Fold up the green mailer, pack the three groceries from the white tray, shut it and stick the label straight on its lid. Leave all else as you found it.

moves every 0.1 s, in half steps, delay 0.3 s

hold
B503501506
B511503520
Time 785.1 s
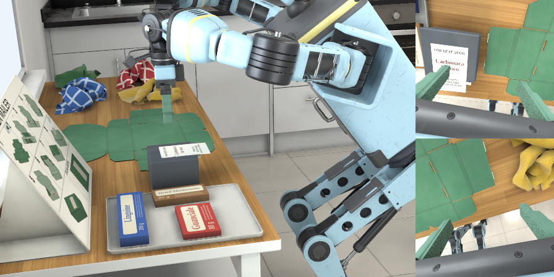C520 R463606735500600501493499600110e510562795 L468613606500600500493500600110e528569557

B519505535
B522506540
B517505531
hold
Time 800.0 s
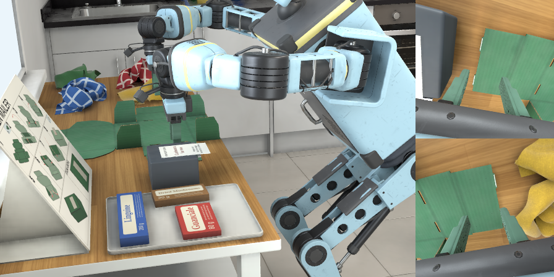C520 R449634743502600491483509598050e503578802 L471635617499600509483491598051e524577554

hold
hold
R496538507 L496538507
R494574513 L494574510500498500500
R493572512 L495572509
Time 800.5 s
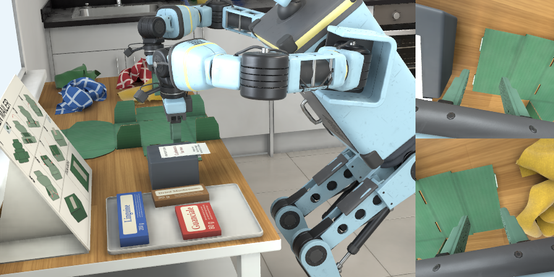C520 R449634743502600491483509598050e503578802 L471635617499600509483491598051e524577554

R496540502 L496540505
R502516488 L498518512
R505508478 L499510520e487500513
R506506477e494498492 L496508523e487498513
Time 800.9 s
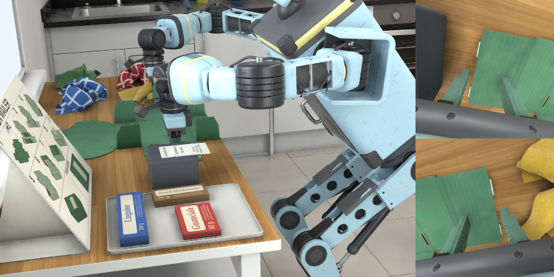C520 R448647745502600491483509598051e503582802 L470647619499600509482491598051e521583555

R504502483e494494495 L498504522e494496508
R502490486 L499492517e497496503
R503474484 L497476519
R505464478 L496464523
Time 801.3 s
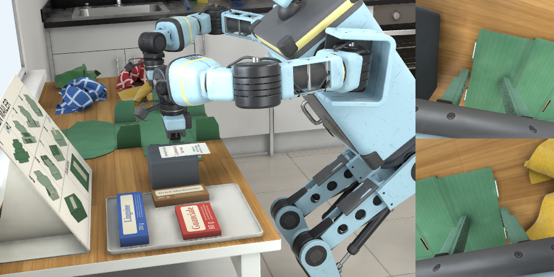C520 R448647743501600493483507598052e501581801 L470647621499600506482494598053e519581558

R506460471 L497458529
R508462462496498499506 L496460536506502502507
R508466462 L496466536
R503490490 L501488511
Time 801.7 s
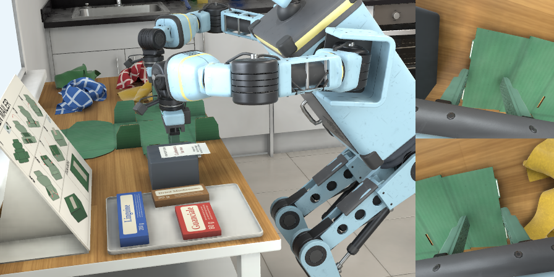C520 R448640741501600494483506598054e501580800 L470641622499600506482494598054e519579559

R496518523e520508520 L505516478
R495550535e520514520 L508550465
R495564527 L506564471
R499548504 L501548496
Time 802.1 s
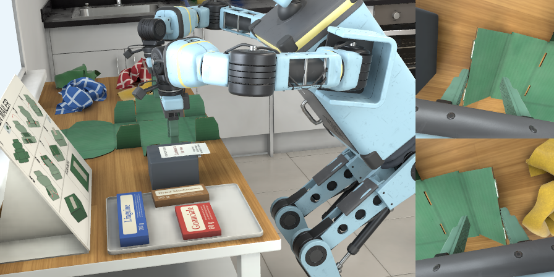C520 R448637741502600493483508598049e501579801 L470637623498600508483492598051e519578558

R500518487 L497518513
R504500485 L498502514
R502498494 L499500507
hold
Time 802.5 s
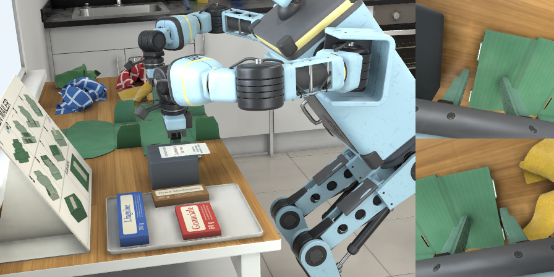C520 R448647744502600492483508598050e502581801 L470647620498600509483491598051e520583556

R501500496497500500500
R501500496
hold
L499498504
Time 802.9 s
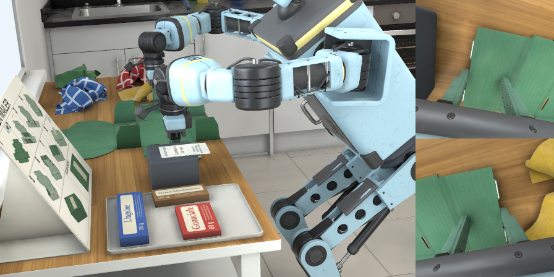C520 R448647743502600492483508598050e502581801 L470647621498600508483492598052e520583557

R501500493 L498482512507500501500e503486500
R502500491 L497466519512500502500e505482497
L495456527514500502500
L495458537514500502500
R501498490 L493468552
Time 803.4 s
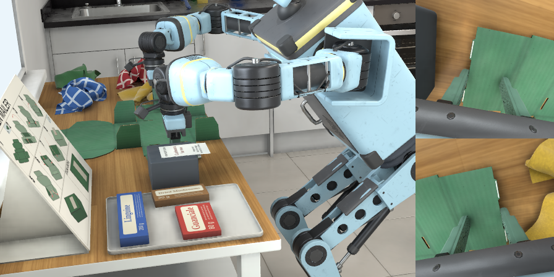C520 R448646743501600492483508598051e502581801 L470644622498599510483490598052e521580556

L491488558
L490512549496500499500
R501496496 L492534540490500499500
R503482490493500499500 L496542530488500498500
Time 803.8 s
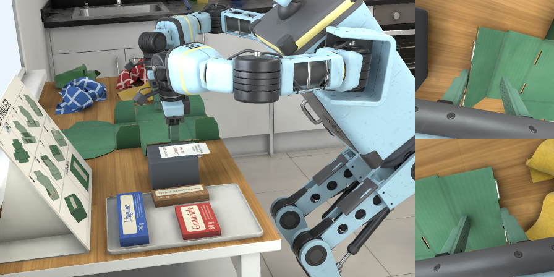C520 R448647742501600492483508598050e502581801 L469637629497599516483484597051e517579560

R504466483488500498500 L496536520491500498500
R504456477488500498500 L498522512
R505456465488500498500
R509470455
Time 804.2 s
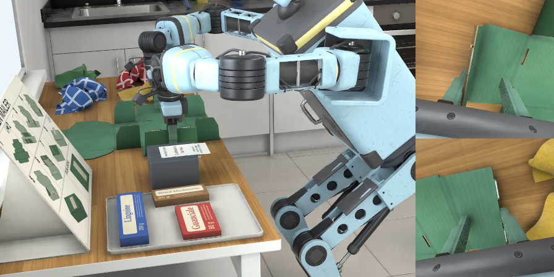C520 R449643741502599488483512598051e502581802 L467644637499600508482492598052e511581568

R508488450
R509514452503498500500
R506534458510500501500
R506542468512500502500e472498471
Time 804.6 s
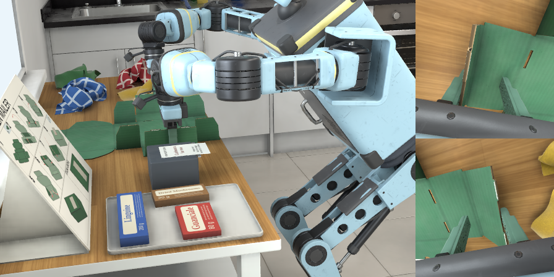C520 R450637734503599484483517597050e500579799 L467645637499600508483492598051e511581568

R504536477509500502500 Le500496500
R502518486 L498498506
R503502490 L498494512
R503486490 L498484512
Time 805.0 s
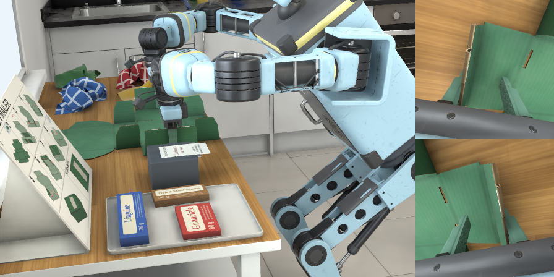C520 R451643726502599490483510598050e495579794 L467645638499600509483491598051e511581568

R502474486 L498472514
R503464481 L496462520
R505458475 L497458526
R507458470 L496456533
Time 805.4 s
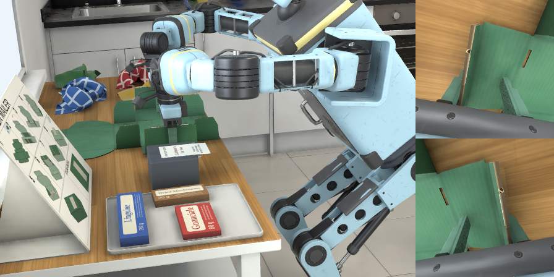C520 R451643725501600492483508598051e494578793 L467643639499600508482492598052e510579570

R506464471 L494462532e491474524
R500486497 L499488507e502488501
R493506530500500500506 L504508470502500501505
R489500569 L512498429
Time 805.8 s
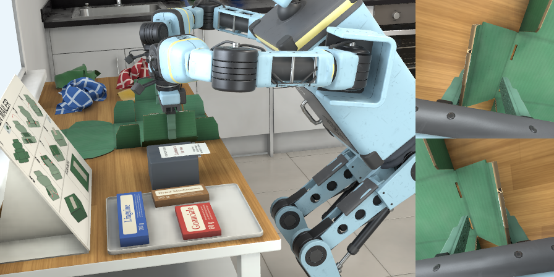C520 R452634720501600492483509598050e492575790 L466634643499600508482492598051e508575574

R486472588500498500540e544500547 L516468412500500500540
R500440565500494500540e537482534 L517438449498500499540
R516424524502484501500 L511426509496500499530
R531446497503464503500 L500448565491500498500
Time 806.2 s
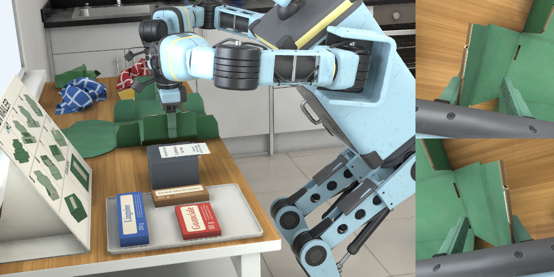C520 R451633729502600491483509598063e498576797 L468633634498600508482492598063e515574564

R540478484505444504500 L492488600488500498500e447470594
R545496478506434502500 L487518615490500497500
R548500477506432502500e498492496 L487532615493500499500
R549502476505432504500 L488544610
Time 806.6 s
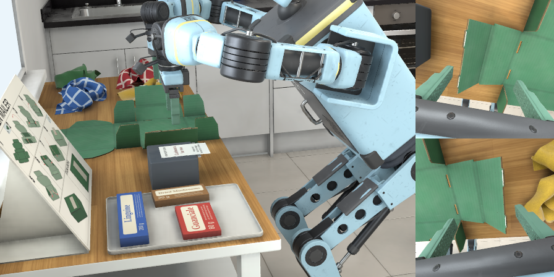C520 R456620733502600493459507591096e501572799 L469621642500600503483497598100e510567574

R549502476505434504500 L487552606
R547504475505434504500 L485558605
R544510472505432504500 L486556598e480530593
R543518471503432503500 L493536562
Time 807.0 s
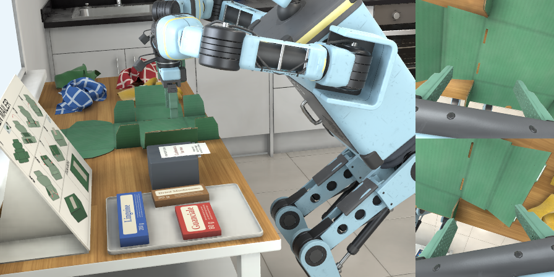C520 R465620729501600497423503564096e501572798 L467628663500600500483500598100e500571596

R541524467502432501500e484502484
R537528466500434500500e484502484
R533530467500438500500
R521520481500460500500
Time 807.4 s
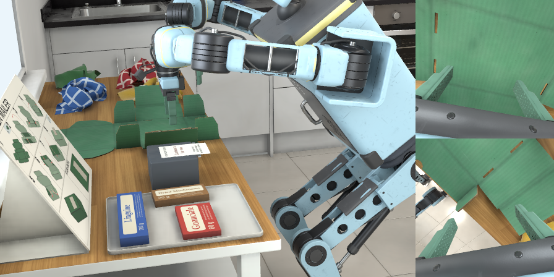C520 R476624722500600500401500513096e498572796 L465638680500600500483500598100e497575609

R508506494
R501500498
hold
R500506500 L500506500
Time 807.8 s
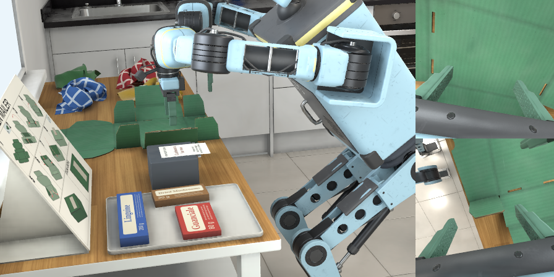C520 R480628717499600500402499482096e495573793 L465638679500600500483500598100e497575609

R499530502 L499532502
R499556502 L499560502
R500568500 L499558502
R500564500498500499460e495522496 L499540502
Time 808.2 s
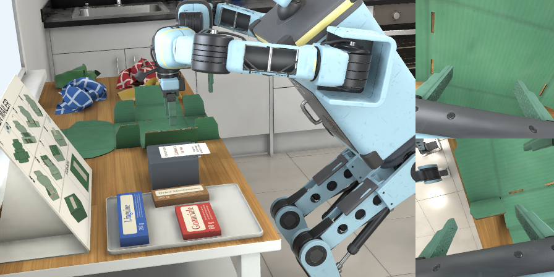C520 R480632717500600500402500483096e495574793 L465642679500600500483500598100e497576609

R500540500498500499460e497512495 L499522502500500500500
R497514500500500500460
hold
hold
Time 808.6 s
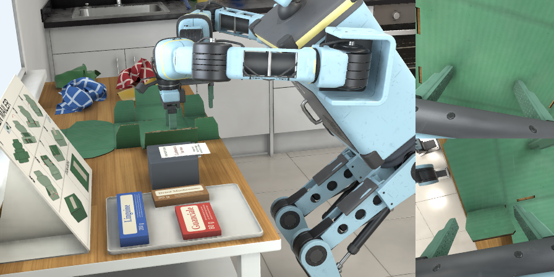C520 R481643717500600500401500483071e494579793 L465647680500600500483500598100e497580610

hold
R500500500501500496500
R494494500506502468500
R487484500511500437500
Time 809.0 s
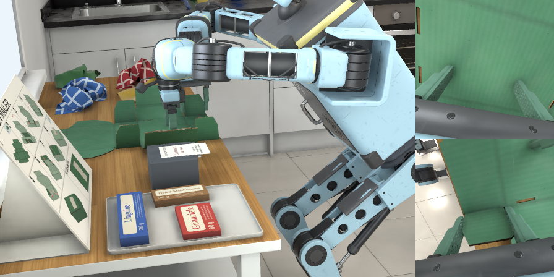C520 R480643717501600500402501483065e494579793 L465647680500600500483500599100e497580610

R481480497514500421500
R480484496513500425500
R480492496507500451500
R484502497502500478523
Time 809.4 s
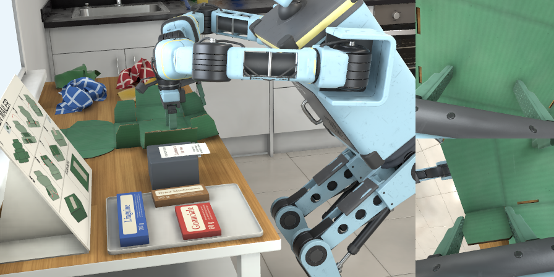C520 R478640717538592507409539485065e487580784 L465647680500600500483500599100e497580610

R488506498
Re498494496
R493504499
R488502498497500503500
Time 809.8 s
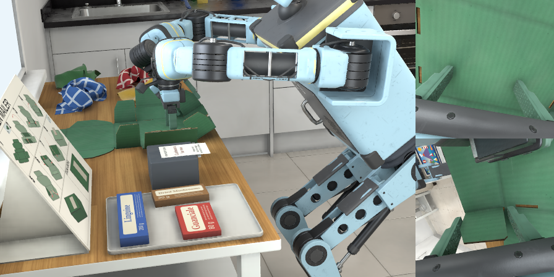C520 R476639717558581511421559487085e483583777 L464647680500600500483500598100e497581610

R465492495497500516500
R440482491494500532500
R428476489491500545500
R430478491491502555494e516466521
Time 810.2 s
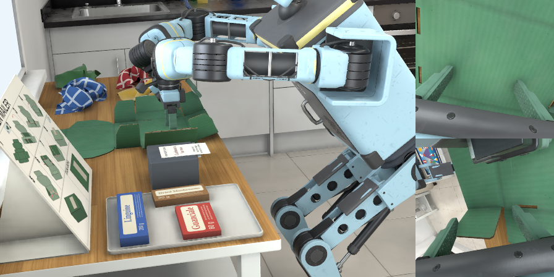C520 R472637716553584510417554486090e483582776 L464647680500600500482500598100e497581610

R434482492488502561500e521468528
R437486491490500559492
R441502492491500545500
R444510492494500529517
